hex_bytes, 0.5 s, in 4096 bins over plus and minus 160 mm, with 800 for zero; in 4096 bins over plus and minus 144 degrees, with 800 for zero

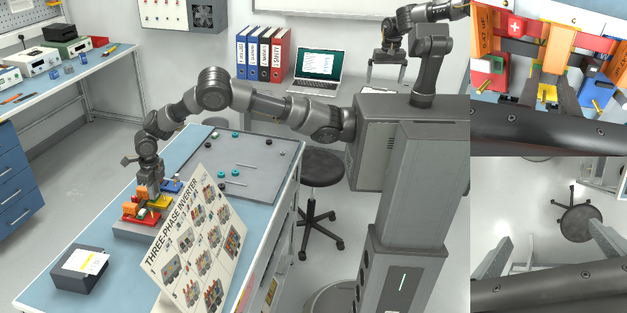R 576 581 1403, 0 100 0, -99 0 10, 110. L -309 832 1030, -1 100 0, 31 1 95, 25. Base. Camera 928, -2 55 83, 100 3 0

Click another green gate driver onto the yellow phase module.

8008008008008008000007F5805819800800800AA1800800800
